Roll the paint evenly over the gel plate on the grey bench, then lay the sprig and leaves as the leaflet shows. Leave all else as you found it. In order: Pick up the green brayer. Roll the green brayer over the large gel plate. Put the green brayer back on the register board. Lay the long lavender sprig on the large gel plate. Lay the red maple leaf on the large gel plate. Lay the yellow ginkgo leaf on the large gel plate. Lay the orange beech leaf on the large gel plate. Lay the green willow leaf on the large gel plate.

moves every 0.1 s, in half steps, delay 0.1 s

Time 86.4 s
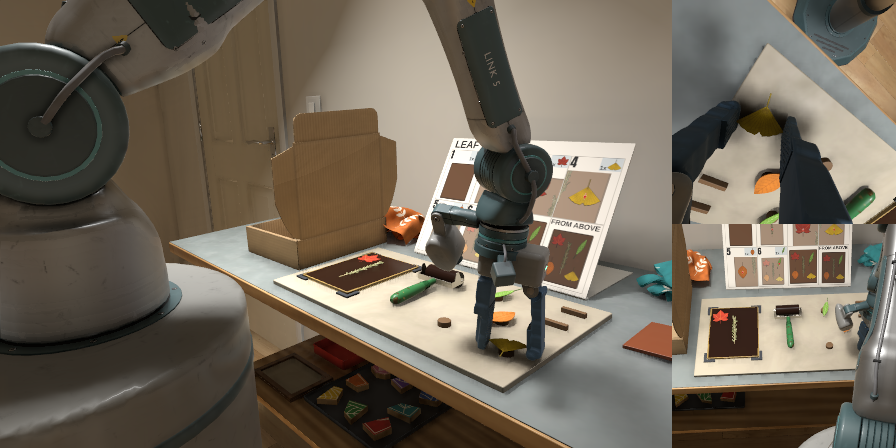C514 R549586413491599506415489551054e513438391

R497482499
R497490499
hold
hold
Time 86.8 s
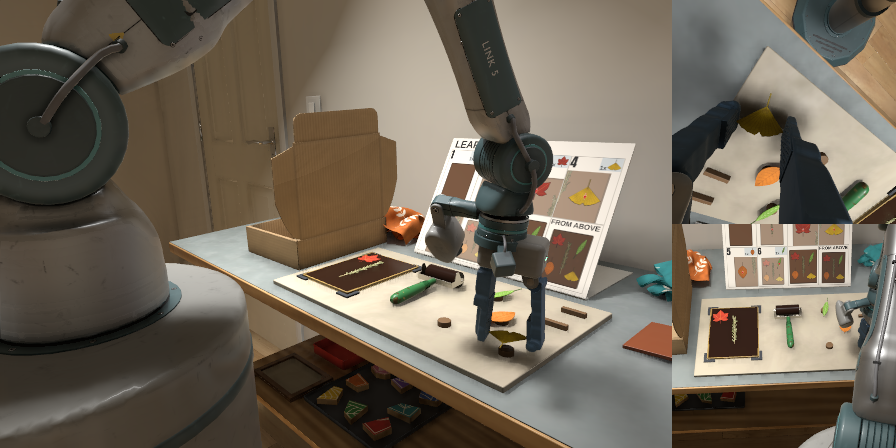C514 R549584413491599506415489551054e512437390

hold
R493478504500492500500
R488460515500480500500
R473460536500456500500
R457474554500430500500
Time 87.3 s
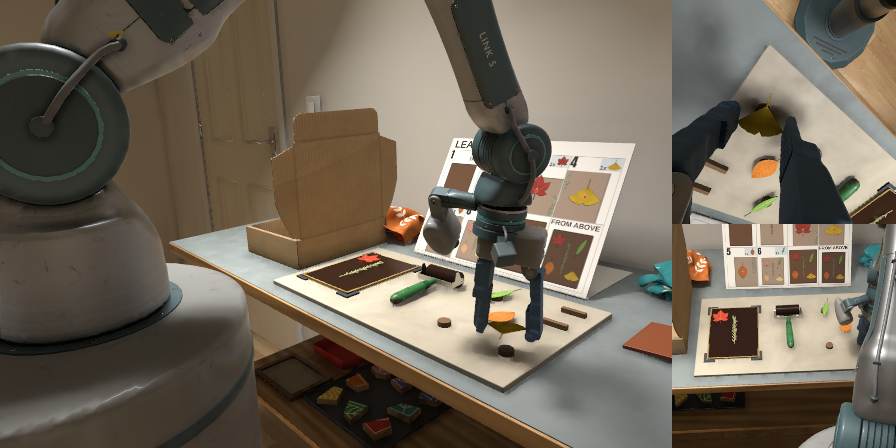C514 R548579415490599505410489542054e508433392

R451482566500414500500
R448484570500410500500
R450484571500410500500
R450486570500410500500
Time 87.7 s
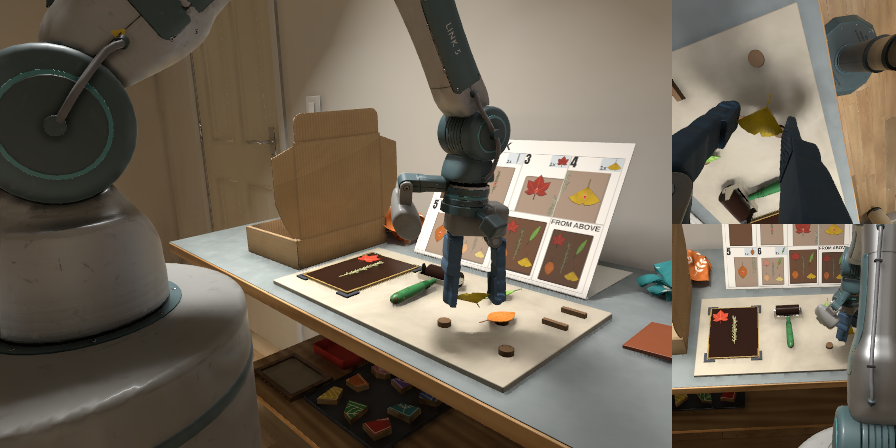C514 R537575430490599498403489479054e500431403

R451490570500408500500
R450492572500408500500
R448496571500410500500
R449498571500410500500
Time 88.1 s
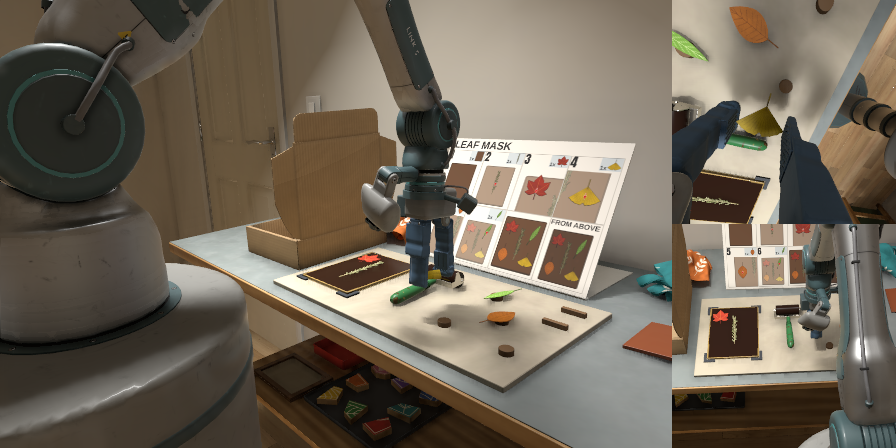C514 R527574445494599491440489421054e491432413

R452502571501410502500
R452506571501410502500
R451508572502410499500
R451508571502410500500
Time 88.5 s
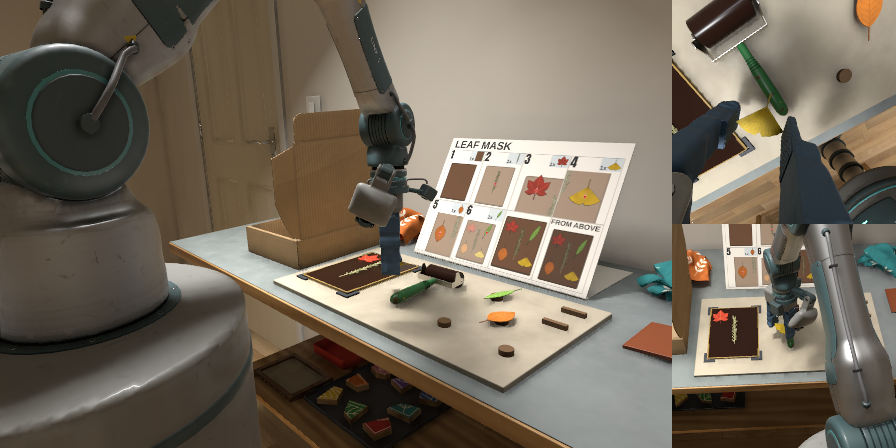C514 R517575461500599489504489401054e482434423

R455510567502414500500
R460518560500424500500
R475530537500452500500
R489538514503480499500
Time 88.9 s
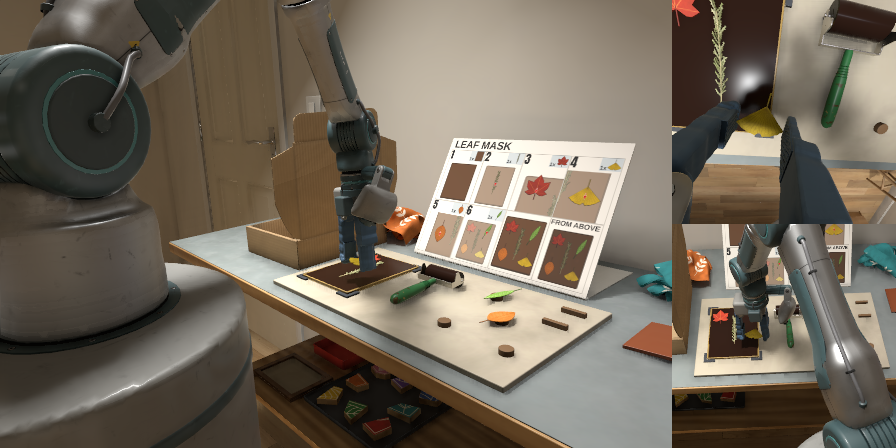C514 R508579475506599490560489421054e476439431

R499534502
R500524497
R501510498
hold
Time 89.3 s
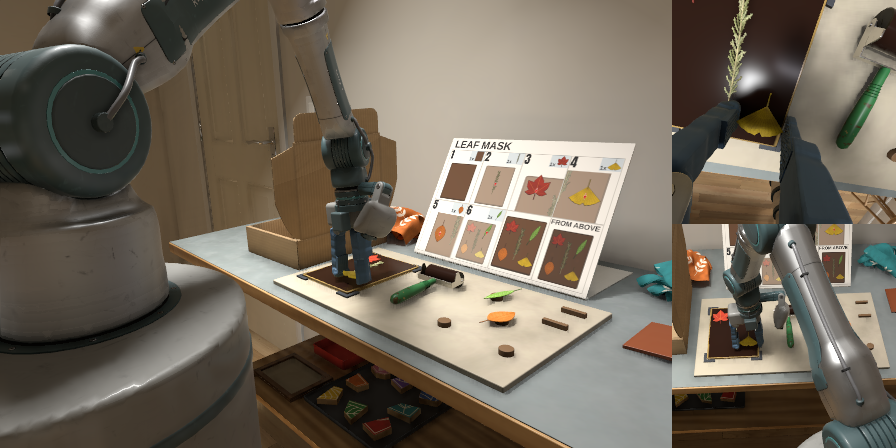C514 R507586476507599492564489424054e477443433

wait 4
R500498497
hold
hold
hold
R500498497500500500506
hold
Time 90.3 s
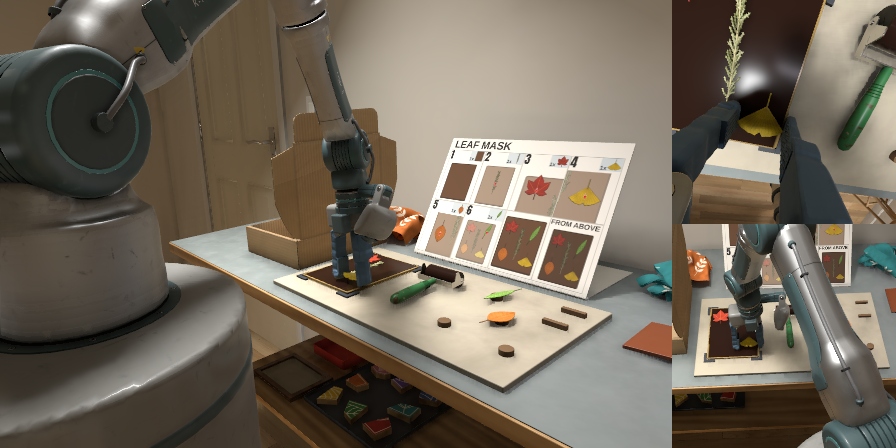C514 R507586476507599492563490423054e478443433

hold
hold
hold
hold
R504476495500504500500
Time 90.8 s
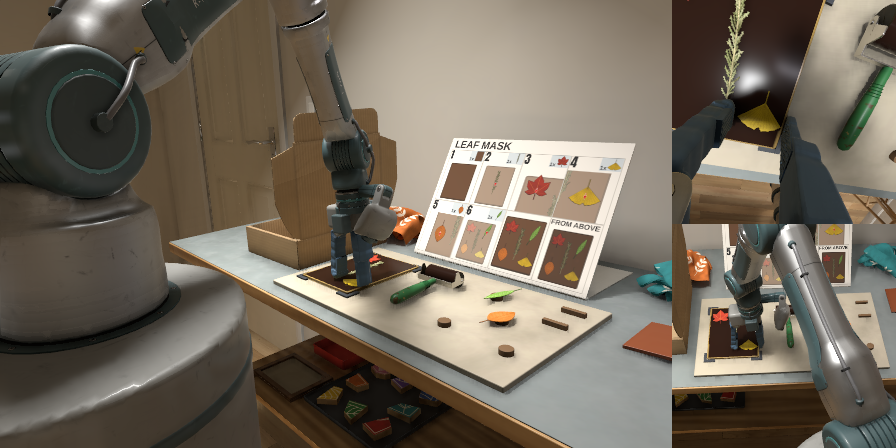C514 R507586476507599492563490423060e478443433

R510454490500514500500
R525452479500542500500
R540466466500572500500
R549478463499590502500
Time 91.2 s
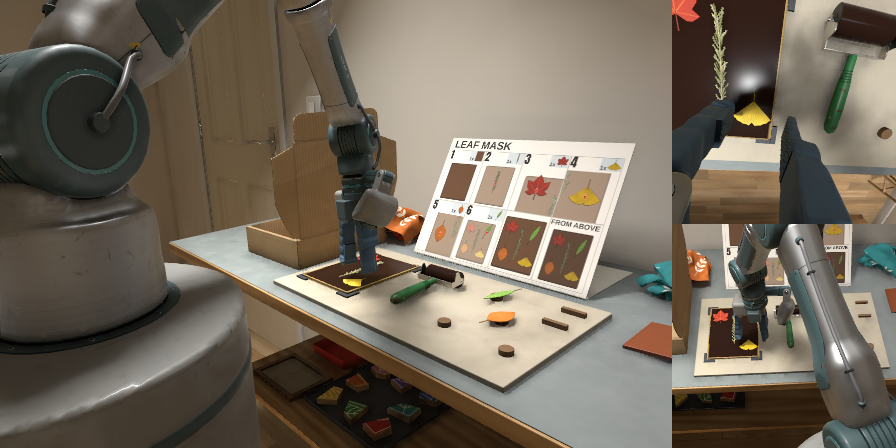C514 R512578472504599490537490408060e480438428

R551484462499594502500
R550486463500594500500
R547486463500596500500
R549490463500596500500
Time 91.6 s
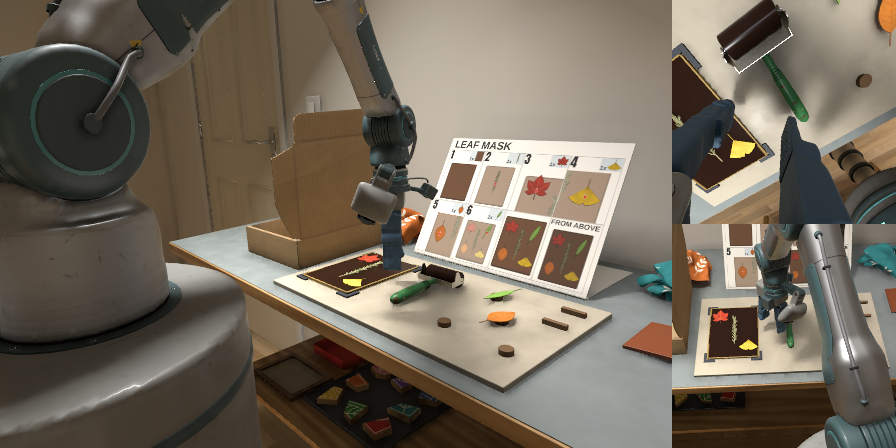C514 R524575464496599490466490407060e488437422

R549492462500594500500
R550494463500594500500
R549496464500594500500
R549498464500594500500
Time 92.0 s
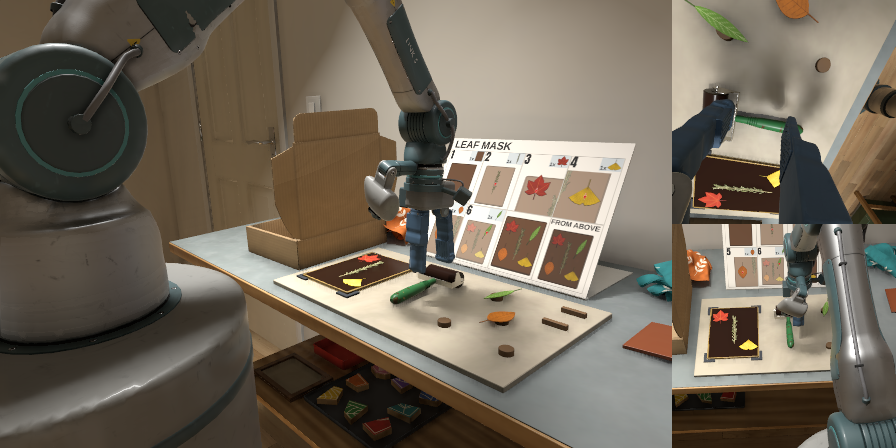C514 R535574456490599495412489453060e496438415

R550500464500596500500
R551500464500596500500
R551502466500594500500
R551502466500594498500
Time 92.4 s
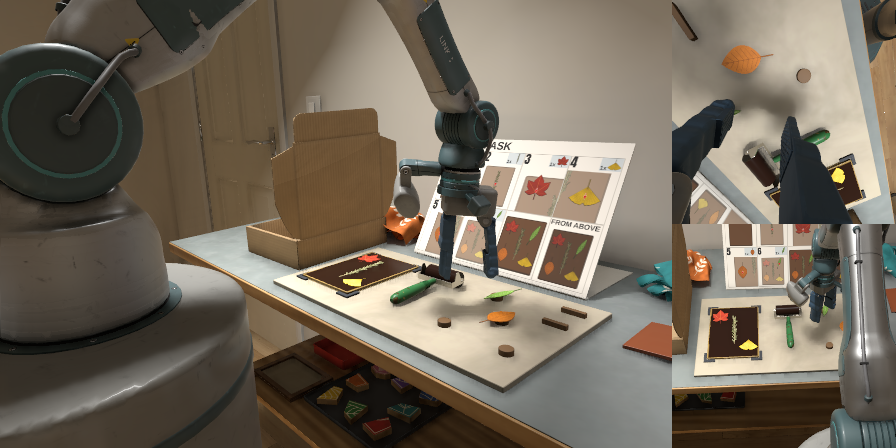C514 R546575449489599503403489523060e503439408

R550504464499594498500
R547504465500590500500
R544504469502584499500
R535504475501566499500
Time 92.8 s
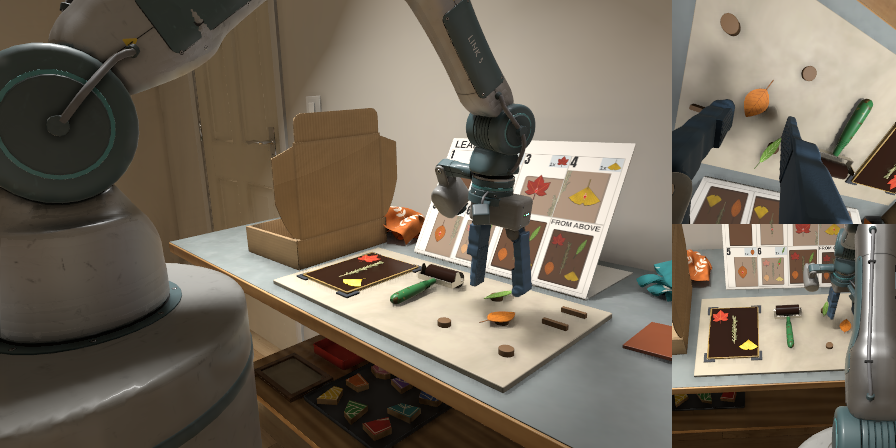C514 R558576441493599509440489579060e508440402

R524502482499546497500
R512500490498524499500
hold
hold
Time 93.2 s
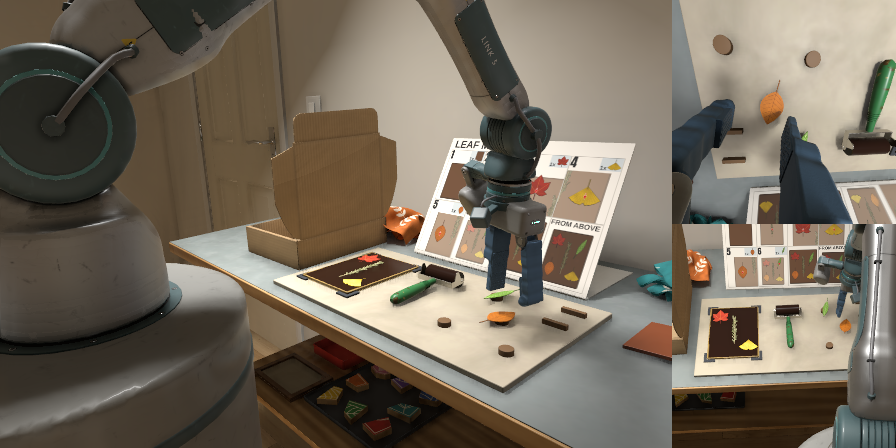C514 R561577439495599509459489591060e510441401

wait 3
R496496500
hold
R496496500
hold
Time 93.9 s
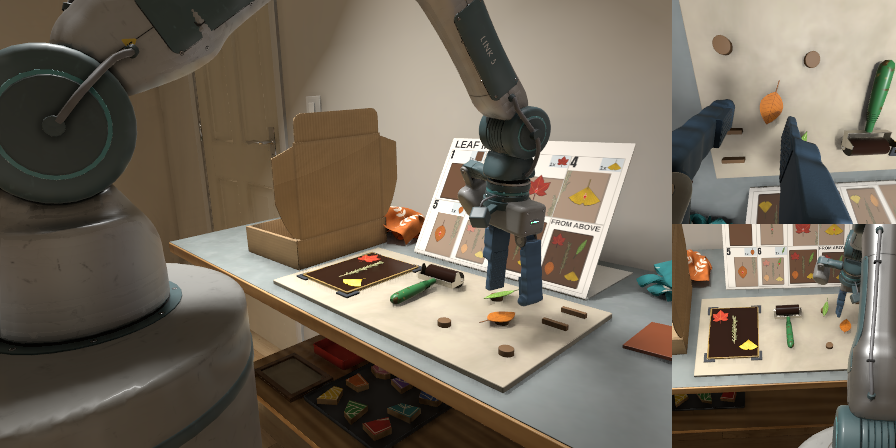C514 R561577439495599509458490590060e510440401

hold
R490512498500502500485
R484526496
R486534497
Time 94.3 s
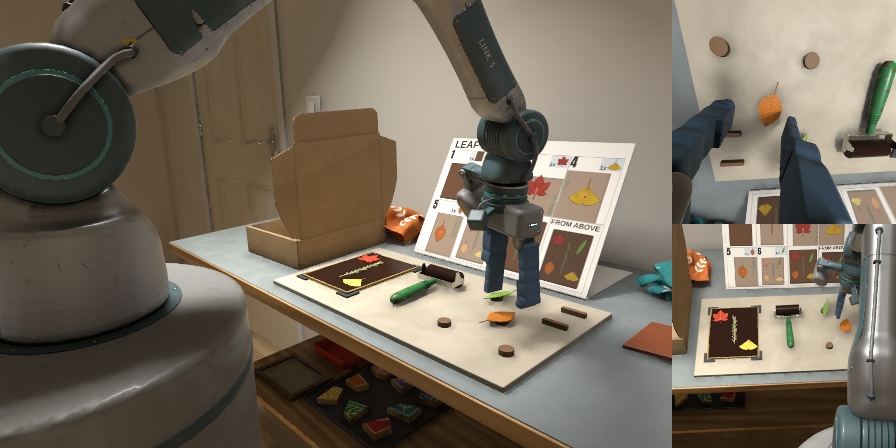C514 R559580439495599509459490591052e510442401

R490530498
R494528500
R496524499501500498500
R500516496
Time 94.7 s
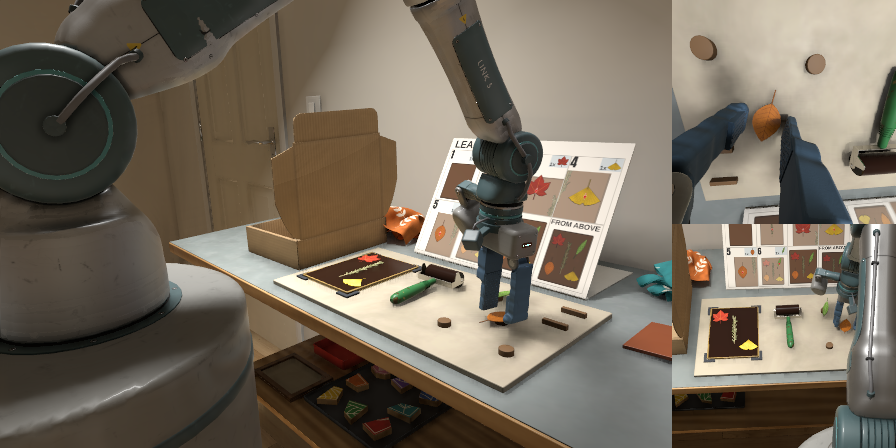C514 R558587439496599509459490591045e512446403

R499510491
hold
R499498497
hold
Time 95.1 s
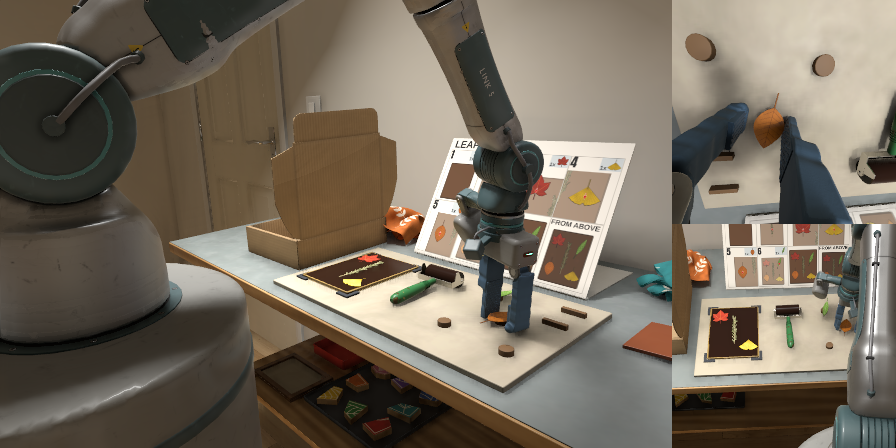C514 R559589438496599510459490591045e513447403

hold
R498496499500500500489
hold
hold
hold
